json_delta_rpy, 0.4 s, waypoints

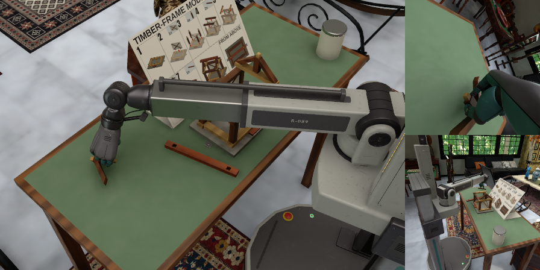R 722 303 60, 29 -10 -95, -26 95 -18, 1, tips 14 32 122, 15 65 122, 7 33 74, -8 29 67, -17 31 60. Base. Camera 113 916 1188, 27 -57 -78, -90 -43 0

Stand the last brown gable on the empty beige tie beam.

{"arm": {"position": {"x": -14.9, "y": -9.8, "z": 2.2}, "rotation": {"roll": 1.9, "pitch": 1.6, "yaw": 16.6}, "grip": 0.00, "thumb": {"thumb_x": 0.9, "thumb_y": 6.3, "thumb_z": -2.3}, "index": {"index_x": 1.0, "index_y": -5.8, "index_z": -1.0}, "middle": {"middle_x": 0.0, "middle_y": 0.0, "middle_z": -1.0}, "ring": {"ring_x": -0.3, "ring_y": 0.1, "ring_z": -1.6}, "little": {"little_x": 0.8, "little_y": 0.1, "little_z": 0.1}}, "base": {"forward": 0.1, "left": 0.2, "turn_left": 0.0}}
